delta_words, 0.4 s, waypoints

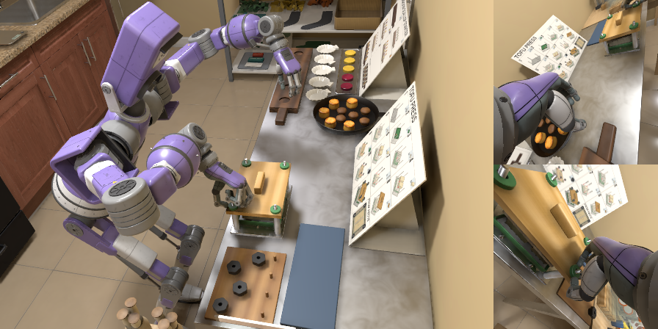R -122 836 793, -6 91 -41, 99 0 -15, 14, tips 17 26 107, 17 67 108, 6 44 68, -10 41 60. L 64 785 1297, 0 100 -1, -52 1 85, 42, tips 15 -18 125, 23 -76 125, 6 -75 126, -10 -40 66. Base. Camera 936, -7 65 76, 99 10 0

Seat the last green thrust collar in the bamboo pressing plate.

R up 13 open 11t500494500i499510500m500499504r500499504 L right 0 open 1t500500500i500500500r500500499 B500500500
